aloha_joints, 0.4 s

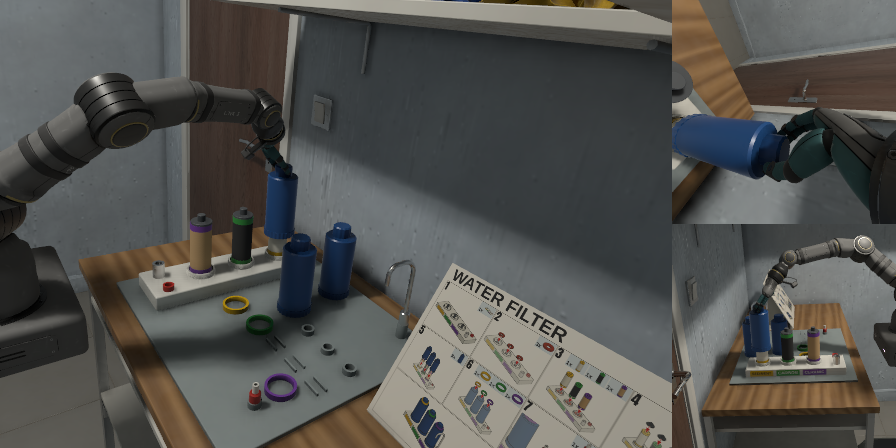R joints 34 46 59 71 -13 38 -86, 659 91 288, 58 -11 -80, 17 98 -1, 35, tips 13 16 104, 20 64 105, 6 64 105. Torso joints 573. Base. Camera 66 -805 608, 61 69 -39, 78 -62 12
[0.589, 0.811, 1.032, 1.242, -0.229, 0.655, -1.494, 0.44, 0.013, 0.016, 0.104, 0.020, 0.064, 0.105, 0.006, 0.064, 0.105, 0.573, 0.000, 0.000, 0.000]

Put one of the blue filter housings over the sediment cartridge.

[0.606, 0.871, 1.008, 1.341, -0.246, 0.528, -1.529, 0.26, 0.014, 0.035, 0.100, 0.019, 0.053, 0.103, 0.005, 0.054, 0.102, 0.573, 0.000, 0.000, 0.000]
